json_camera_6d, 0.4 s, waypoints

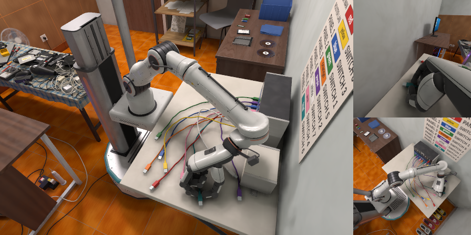R 77 268 699, -9 96 28, -99 -12 9, 0, tips 24 51 154, 26 82 156, 9 61 104, -14 57 92, -30 56 83. Base. Camera 698, -5 -68 -73
{"arm": {"position": [0.077, 0.268, 0.699], "rotation": [-0.121, 0.271, -0.955, -0.989, -0.120, 0.092], "gripper": 0.000, "thumb": [0.024, 0.051, 0.154], "index": [0.026, 0.082, 0.156], "middle": [0.009, 0.061, 0.104], "ring": [-0.014, 0.057, 0.092], "little": [-0.030, 0.056, 0.083]}, "base": [0.000, 0.000, 0.000]}

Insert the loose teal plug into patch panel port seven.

{"arm": {"position": [0.077, 0.263, 0.695], "rotation": [-0.121, 0.271, -0.955, -0.989, -0.119, 0.092], "gripper": 0.000, "thumb": [0.026, 0.063, 0.149], "index": [0.028, 0.070, 0.150], "middle": [0.009, 0.061, 0.095], "ring": [-0.014, 0.057, 0.086], "little": [-0.029, 0.057, 0.077]}, "base": [0.000, 0.000, 0.000]}
